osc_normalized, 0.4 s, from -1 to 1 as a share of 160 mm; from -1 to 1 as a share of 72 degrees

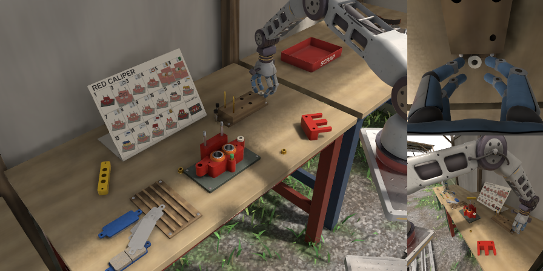R 580 -599 868, 1 0 -100, 75 -66 1, 36, tips 18 -26 146, 18 26 147, -18 26 147, -18 -26 147. Base. Camera 626 873 1752, 12 -78 -61, -99 -12 -5

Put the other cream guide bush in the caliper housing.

[0.000, -0.001, -0.005, 0.000, 0.000, 0.000, 0.65, 0.000, 0.051, 0.000, 0.000, -0.058, 0.000, 0.000, -0.057, 0.000, 0.000, 0.060, 0.000, 0.000, 0.000, 0.000]
